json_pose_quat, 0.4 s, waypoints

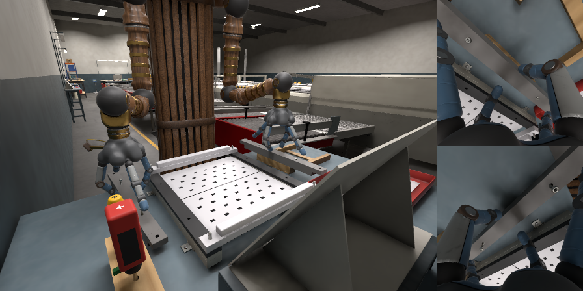R 502 -357 66, 0 0 -100, -26 96 0, 54, tips 0 -36 179, 146 0 158, 0 37 179, -146 0 157. L 434 281 100, 0 0 -100, -19 98 0, 54, tips 0 36 179, 144 0 160, 0 -37 179, -140 0 163. Base. Camera 1144 -321 420, -86 38 -33, 40 92 0
{"right": {"position": [0.502, -0.357, 0.066], "rotation": [0.000, 0.133, -0.991, 0.001], "gripper": 0.054, "thumb": [0.000, -0.036, 0.179], "index": [0.146, 0.000, 0.158], "middle": [0.000, 0.037, 0.179], "ring": [-0.146, 0.000, 0.157]}, "left": {"position": [0.434, 0.281, 0.100], "rotation": [0.000, -0.093, 0.996, -0.001], "gripper": 0.054, "thumb": [0.000, 0.036, 0.179], "index": [0.144, 0.000, 0.160], "middle": [0.000, -0.037, 0.179], "ring": [-0.140, 0.000, 0.163]}, "base": [0.000, 0.000, 0.000]}

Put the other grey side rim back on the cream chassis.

{"right": {"position": [0.502, -0.357, 0.035], "rotation": [-0.001, 0.133, -0.991, 0.001], "thumb": [0.000, -0.037, 0.178], "ring": [-0.145, 0.000, 0.158]}, "left": {"position": [0.434, 0.281, 0.069], "rotation": [0.001, -0.094, 0.996, 0.000], "thumb": [0.000, 0.037, 0.178], "index": [0.146, 0.000, 0.157], "middle": [0.000, -0.038, 0.179], "ring": [-0.146, 0.000, 0.157]}}
